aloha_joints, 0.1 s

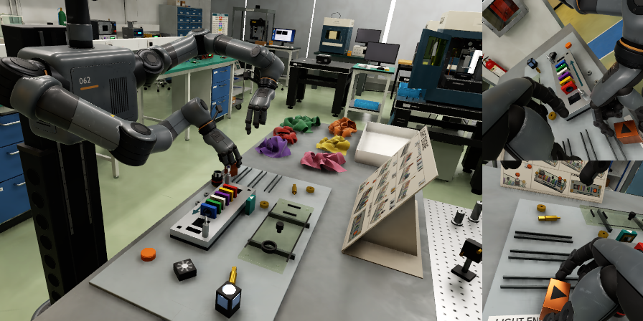R joints 69 -7 -85 89 26 -96 139, 401 285 57, 10 36 -93, 92 -38 -5, 29, tips 17 15 124, 26 77 125, 6 44 75, -13 40 67. L joints 46 105 -42 114 137 -67 -62, 466 319 193, 0 0 -100, -17 98 0, 35, tips 17 -11 123, 27 -81 125, 6 -44 75, -13 -40 66. Torso joints 654. Base. Camera 888 -691 545, -38 83 -40, 89 44 7
[0.800, 1.826, -0.734, 1.987, 2.398, -1.163, -1.081, 0.36, 0.017, -0.011, 0.123, 0.027, -0.081, 0.125, 0.006, -0.044, 0.075, -0.013, -0.040, 0.066, 1.202, -0.122, -1.491, 1.556, 0.449, -1.682, 2.426, 0.30, 0.017, 0.015, 0.124, 0.026, 0.077, 0.125, 0.006, 0.044, 0.075, -0.013, 0.040, 0.067, 0.654, 0.000, 0.000, 0.000]

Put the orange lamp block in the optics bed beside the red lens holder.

[0.795, 1.825, -0.737, 1.989, 2.395, -1.156, -1.085, 0.36, 0.017, -0.012, 0.123, 0.027, -0.081, 0.125, 0.006, -0.044, 0.074, -0.013, -0.041, 0.066, 1.210, -0.118, -1.501, 1.558, 0.460, -1.674, 2.437, 0.26, 0.017, 0.016, 0.124, 0.026, 0.076, 0.125, 0.006, 0.044, 0.075, -0.013, 0.040, 0.067, 0.654, 0.000, 0.000, 0.000]
